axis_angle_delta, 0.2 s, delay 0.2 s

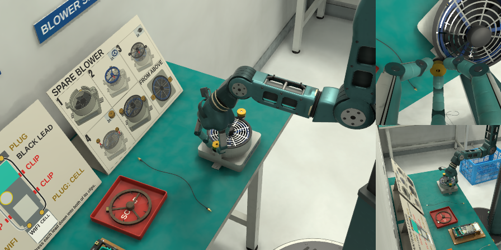R 343 180 92, 1 0 -100, -73 -68 -1, 20, tips 0 -18 152, 15 9 152, -16 9 152. Camera -400 712 1076, 61 -36 -70, -57 -82 -7

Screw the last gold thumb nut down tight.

position: 0.0 0.0 0.0; rotation: -0.47 -0.05 -0.88 0.5; gripper: 2.3; thumb: 0.0 -0.2 0.0; index: 0.2 0.2 0.0; middle: -0.2 0.1 0.0
